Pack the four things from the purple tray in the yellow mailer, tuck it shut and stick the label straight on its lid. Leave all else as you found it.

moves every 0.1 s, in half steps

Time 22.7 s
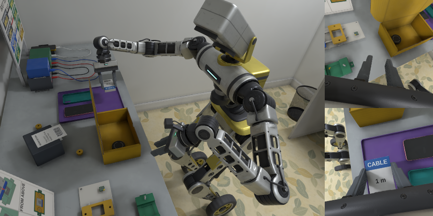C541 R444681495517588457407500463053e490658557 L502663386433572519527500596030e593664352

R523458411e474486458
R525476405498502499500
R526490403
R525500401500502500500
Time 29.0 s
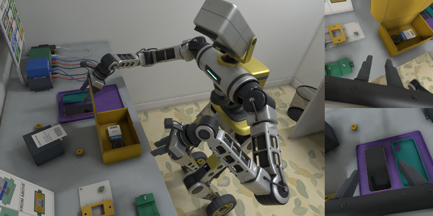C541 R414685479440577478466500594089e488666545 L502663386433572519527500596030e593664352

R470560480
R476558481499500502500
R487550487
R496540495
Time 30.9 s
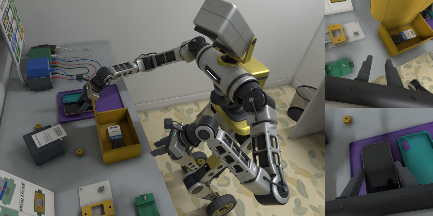C541 R409697475439576478467500594069e489670540 L502663386433572519527500596030e593664352

R527424521500492500500
R549418527500486500500
R566424533500478500500
R575438538500470500500
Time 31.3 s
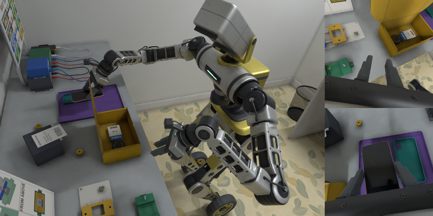C541 R420680482442576471455500589069e490665551 L502663386433572519527500596030e593664352

R577458539500466500500
R575470534500462500500
R573480526501462498500
R567484517501462498500
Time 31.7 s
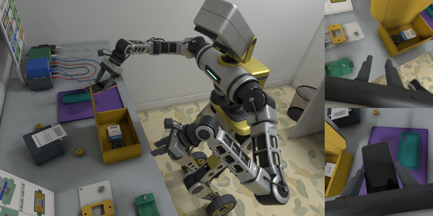C541 R436674489453577457432500573069e498659568 L502663386433572519527500596030e593664352

R557490499500462500500
R548492478498462499500
R540498457498462499500
R532500440500462500500
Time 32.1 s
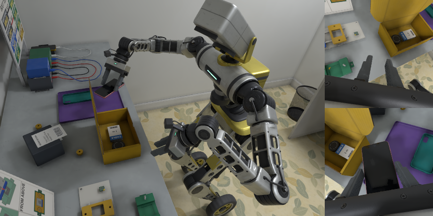C541 R446673483467577445414500551069e500658571 L502663386433572519527500596030e593664352

R525504428500464500500
R522506422500464500500
R521506419500464500500
R521504419500464500500
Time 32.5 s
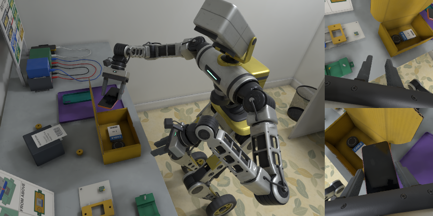C541 R451674465484577438403500525069e493662559 L502663386433572519527500596030e593664352

R521504419498464499500
R522506422497464501500
R522506422499464502500
R522506422500464500500
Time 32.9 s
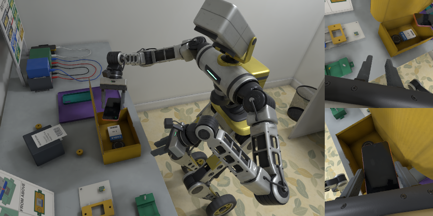C541 R455676450499576436400500501069e487664543 L502663386433572519527500596030e593664352

R522504422500464500500
R521504424499464502500
R520504433500466500500
R516504442500472500500
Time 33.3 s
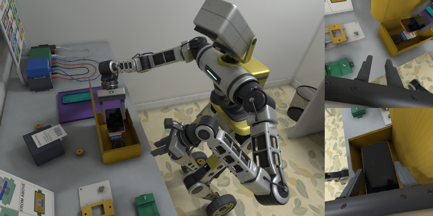C541 R460677432519577439404500471069e483663526 L502663386433572519527500596030e593664352

R509502466499484502500
hold
hold
hold
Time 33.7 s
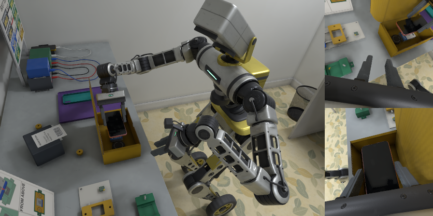C541 R461678429521577439406499467069e482662521 L502663386433572519527500596030e593664352

R500522500
R500546500
R500562500
R500562500
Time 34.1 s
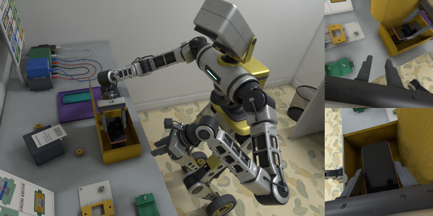C541 R461688429521577439406500467069e484665522 L502663386433572519527500596030e593664352

R502552501
R499538502e512522500
R499528502
R500520500
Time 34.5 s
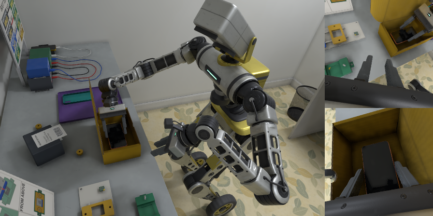C541 R461696429521576439406500467069e486670522 L502663386433572519527500596030e593664352

R500510500
R501504498501500498510
hold
hold
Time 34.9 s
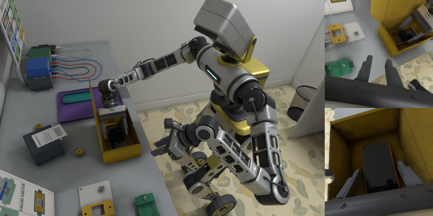C541 R461697429521577439406500467079e487670522 L502663386433572519527500596030e593664352

hold
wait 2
R499470502500502500500
R499438502
R501412503499506502500
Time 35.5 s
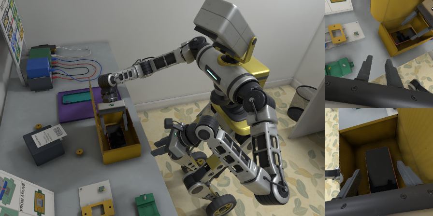C541 R461690429521577439405500468079e485668522 L502663386433572519527500596030e593664352

R499408509500510500503
R491420530500520500500
R482444552500532500500
R477472568500536500500
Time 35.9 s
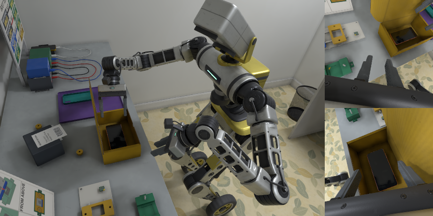C541 R459673436510577437401500483082e483662529 L502663386433572519527500596030e593664352

R477490573500536500503
R475498576500536500500
R474500578499536497500
R475502576499536497500
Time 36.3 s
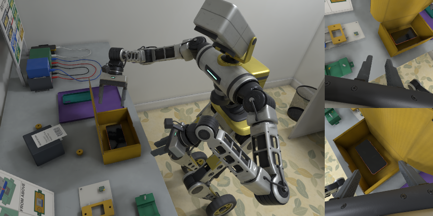C541 R453672454491576436401500515085e486662545 L502663386433572519527500596030e593664352

R475500576500536500504e527502563
R472500577502536501500
R470504573500536500500
R464506567500536500500
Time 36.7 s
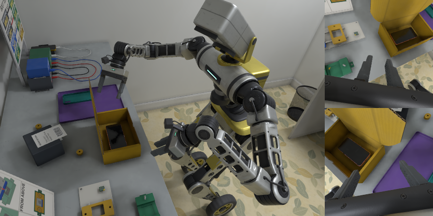C541 R447673471473576441409500541089e493662559 L502663386433572519527500596030e593664352

R457510563500536500504
R448512555500536500500
R442516549501538498500
R437518546501538498500
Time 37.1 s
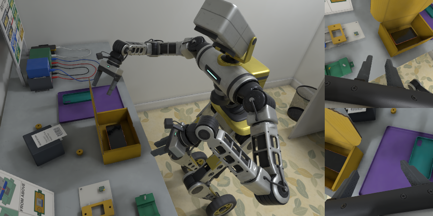C541 R435675483459577451424501565093e496661564 L502663386433572519527500596030e593664352

R435520542500536500504
R435520542502536501500
R435520542502536501500
R434518544500538500500
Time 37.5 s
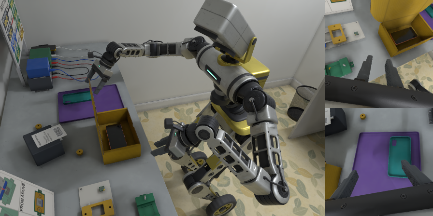C541 R420680492447577465445500583097e495661563 L502663386433572519527500596030e593664352

R435520542500536500504
R441518536502534501500
R450514533501528503500
R471508520499516502500
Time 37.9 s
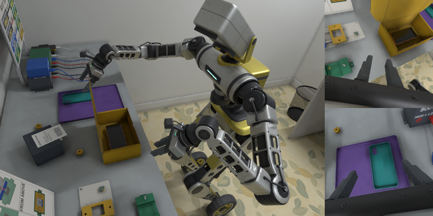C541 R408684500440577478465500594101e493662559 L502663386433572519527500596030e593664352

R491502506500506500500
R500500500
hold
R500500500
hold
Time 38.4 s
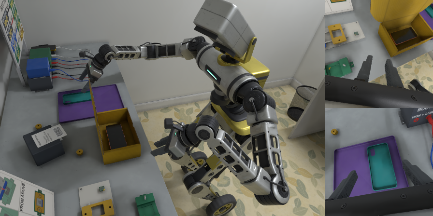C541 R408684500440577478466500594101e493662558 L502663386433572519527500596030e593664352

R490512497500500500493
R476536493
R467554489500500500489
R468560490
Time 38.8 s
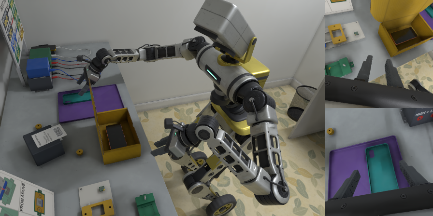C541 R404689499440577478467500594089e491664555 L502663386433572519527500596030e593664352

R479554492
R490546497
R498532499
R500514500
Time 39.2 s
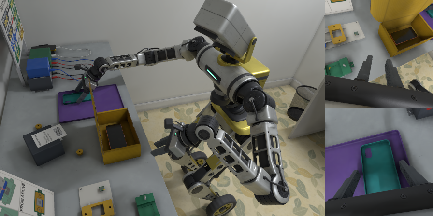C541 R401700498440577478467500594089e492668552 L502663386433572519527500596030e593664352

hold
hold
R500500500500500500478
hold
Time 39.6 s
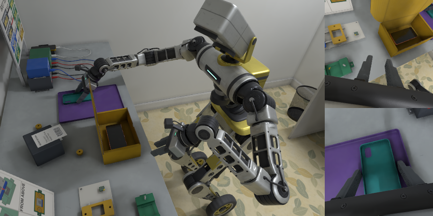C541 R401701498440577478466500594074e492668552 L502663386433572519527500596030e593664352

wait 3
R500500500500500500492
hold
hold
R503472495
R510444487500496500500
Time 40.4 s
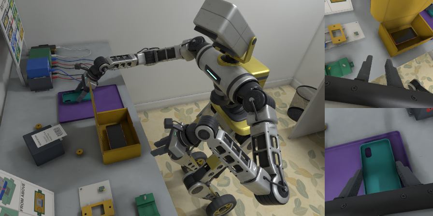C541 R401699497440577478466500594074e491667552 L502663386433572519527500596030e593664352

R530430467500488500500
R549432446500480500500
R557434436500476500500
R561436441500474500500
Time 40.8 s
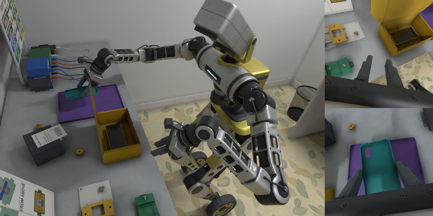C541 R412682486443576470452500588074e490663552 L502663386433572519527500596030e593664352

R568444462500470500500
R574454489500466500500
R575470520499464497500
R572484539499462497500
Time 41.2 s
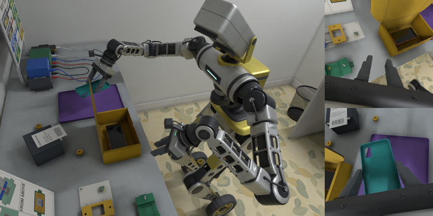C541 R428673485453577456432500573074e493660560 L502663386433572519527500596030e593664352

R568492534498462499500
R566494519500462500500
R559496491500462500500
R553496467500462500500
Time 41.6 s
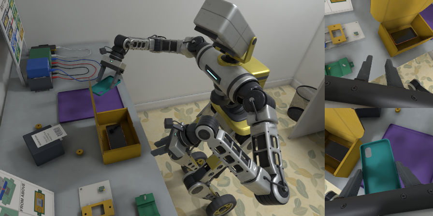C541 R441672487467576445414500551074e499657571 L502663386433572519527500596030e593664352

R547498442501464498500
R545498426501464498500
R541498417498464499500
R537502415498462499500
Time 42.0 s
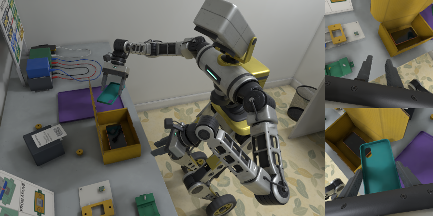C541 R450671473482577438404500529074e494660562 L502663386433572519527500596030e593664352

R531506414500462500500
R526508411499464502500
R522512410499464502500
R520514409500464500500
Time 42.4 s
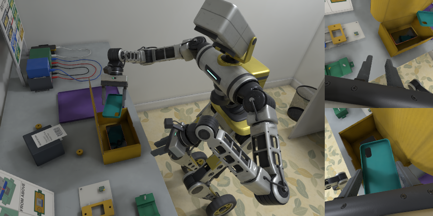C541 R456673453500577436400500500074e487663545 L502663386433572519527500596030e593664352

R520514409500464500500
R518514413500466500500
R517514422500468500500
R514510434499474502500
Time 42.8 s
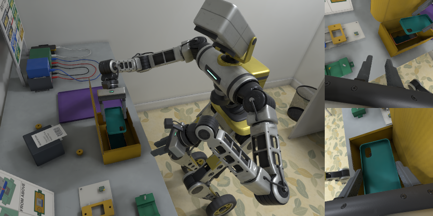C541 R461677432519577439404501471074e483662526 L502663386433572519527500596030e593664352

R508504460497486501500
hold
R499500502500500500500
hold
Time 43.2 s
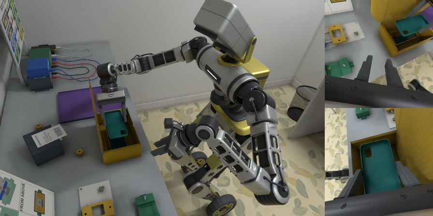C541 R461677429521576439405500467074e483662521 L502663386433572519527500596030e593664352

R500506500
R500530500
R500558500
R499566502
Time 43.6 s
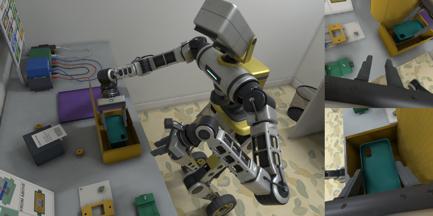C541 R461686429521577439405500468074e484665522 L502663386433572519527500596030e593664352

R500560500e515532502
R500546500
R500532500
R500516500
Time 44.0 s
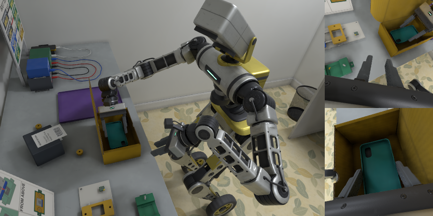C541 R461695429521576439405500467074e486670522 L502663386433572519527500596030e593664352

R500504500500500500510
hold
hold
hold
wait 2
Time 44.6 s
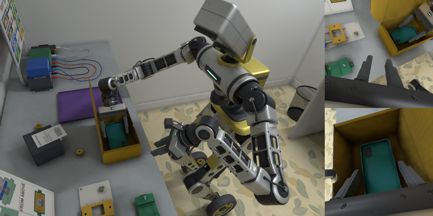C541 R461695429521576439405500467084e486670522 L502663386433572519527500596030e593664352

R500472500 L481496500500512500500
R500440500 L461490499498524499500
R499418502 L451488500498530499500
R496410507500500500493 L448488501498532499500
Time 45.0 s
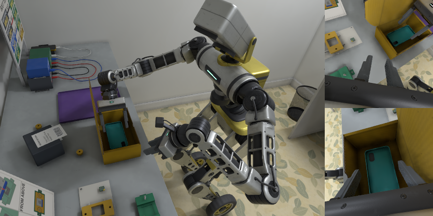C541 R461684429521576439405500468084e484665522 L495661386437572528541500591030e585665353

R488412528 L446486500498532499500
R480422553500500500484 L444486499497532498500
R470438573 L446486500497534498500
R466450583500500500491 L447486498498534499500
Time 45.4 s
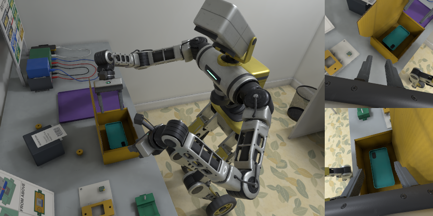C541 R458668437521576439405500468068e481657527 L484659386445574540560501580030e569662356

R465456584 L445486497498532499500
R465456584500498500491 L445488497498532499500
R463456585 L447488498498532499500
R459458580501500498487 L448488497497532498500
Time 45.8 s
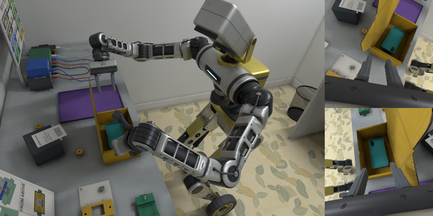C541 R449657458521576439406500467050e481651537 L471656386460575553580500560030e553654362

R442468556 L448486497497532498500
R426478530500500500493 L448488497498530499500
R433490506 L458492496498524499500
R450500491 L467492496498518499500
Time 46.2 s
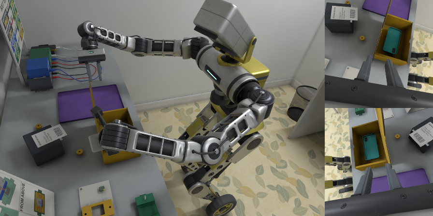C541 R435651467522576439406500467030e478643533 L461653385474576560592500540030e538639371

R459504482 L474494496497516501500
R472504488 L485496498497510501500
R489502495
hold
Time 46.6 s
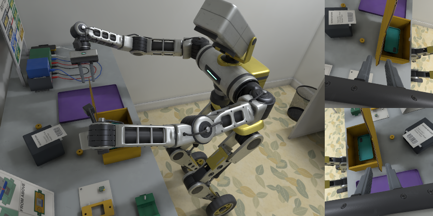C541 R429652465521576439406500467030e477638527 L457652385479577561595500532030e532629379

hold
R502516485 L494516510
R506532471 L489532522
R508538467500498500500 L489538526
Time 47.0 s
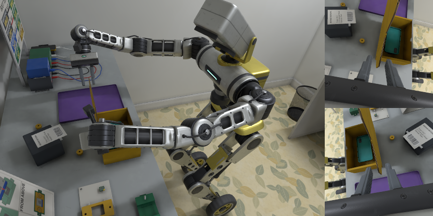C541 R430655461521576439405500467030e478640526 L456655387479577560595500533030e532632379

R509534470 L491536527
R509534473 L491534527
R508532475 L491530523
R507520485 L495518516
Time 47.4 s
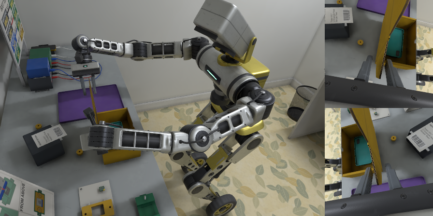C541 R432662456521576439406500467030e478645524 L454662392479577560594500533030e532639379

hold
hold
hold
R499500502500500500470 L501500498500500500470
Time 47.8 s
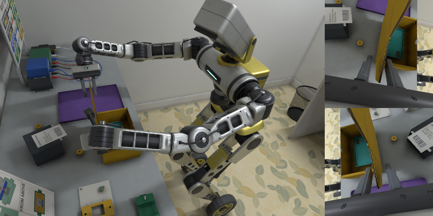C541 R432664455521576439406500467030e478645524 L454663394479577560594500533030e533640379

hold
hold
hold
hold
hold
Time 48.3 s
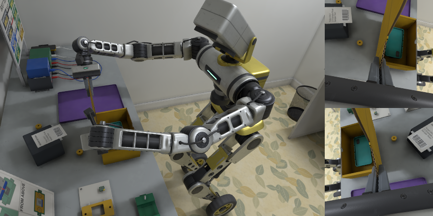C541 R432664455521576439406500467002e478645524 L454663394479577561594500533002e533640379

R503500499500512500500 L502502501500486500500
R504500500500526500500e506530529 L503502502500474500500
R507500500500532500500 L505502503500468500500
R507500500500534500500 L507502504500464500500
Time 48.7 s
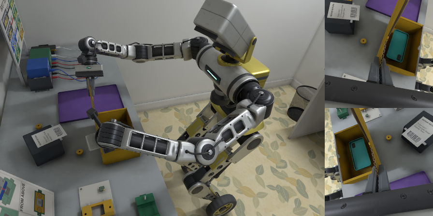C541 R433664455510576436401500485002e479650530 L455663394468577555586500550002e538647374

R507500500500536500500 L507502504500464500500e532544477
R507500500500538500500 L506502506501464498500
R507500500500536500500 L505502508501462498500
R508500498500536500500 L506500509502464501500
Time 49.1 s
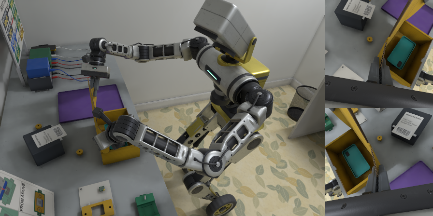C541 R435664455491576436401499513002e482655538 L456663395453577544569500572002e545655369

R508500498501536498500 L505500508500464500500
R508500498501536498500 L505500508501464498500
R508500498501536498500 L505500508500464500500
R508500495501536498500 L504500509500464500500
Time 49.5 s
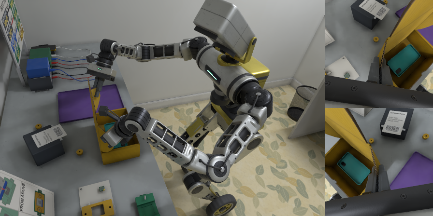C541 R437663455474576440408500539002e483656542 L457663397443576530546500589002e549658367

R508500495501536498500 L502500508501464498500
R508500495501536498500 L502500508500466500500
R508500495500536500500 L502500508500464500500
R506500494501536498500 L502500508500464500500
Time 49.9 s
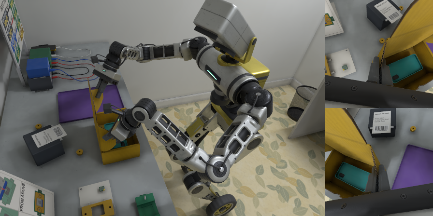C541 R438663454459576450423500563002e483657541 L458663398437576513520500598002e549660367

R506500494501536498500 L501500510500464500500
R506500494501536498500 L499500509500466500500e484506518
R505500496501532498500 L499500509500468500500
R505500496501526498520 L500500507500474500520
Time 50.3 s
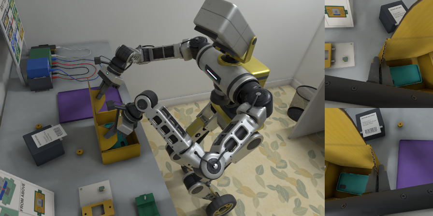C541 R439663453448576462441500581002e482656536 L458663400436577497495500600002e546660370

R502500497501516498500 L500500504500486500500
hold
R500500500500500500500 L500500500
L500500500500500500500
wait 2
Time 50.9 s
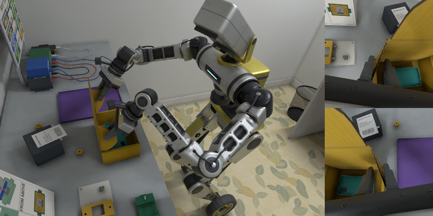C541 R439663452446576464445500584023e481656534 L458663400436576494491500600023e545660371

R507500511499488502500 L514500497501512503500
R516500524497476505500 L527500491501524505500
R518500532494468506500 L533500487500532507500
R517500534494466506500 L534502486500534507500
